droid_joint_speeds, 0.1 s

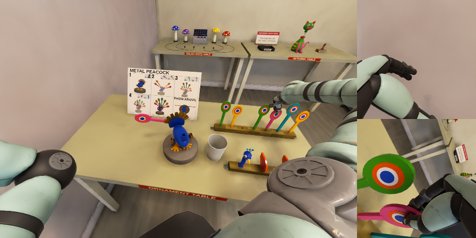R joints 43 103 -83 72 83 -33 44, 318 -776 187, -20 -27 -94, 81 -59 0, 2, tips 13 31 104, 19 44 106, 3 46 105. L joints 79 -10 48 131 -31 -98 89, 408 446 570, 94 29 -20, 32 -93 17, 81, tips 13 10 103, 18 -89 104, 3 -89 105. Torso joints 447. Base. Head -28 43. Camera 67 -43 653, 65 -34 -68, -47 -88 0

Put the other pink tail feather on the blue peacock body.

[0.09, 0.40, 0.12, 0.28, 1.05, -0.05, -0.84, 1.00, 0.000, 0.000, 0.000, 0.000, 0.000, 0.000, 0.000, 0.000, 0.000, 0.00, 0.00, 0.00, 0.00, 0.00, 0.00, 0.00, 0.00, 0.000, 0.000, 0.000, 0.000, 0.000, 0.000, 0.000, 0.000, 0.000, 0.000, 0.000, 0.000, 0.00, 0.00, 0.00]
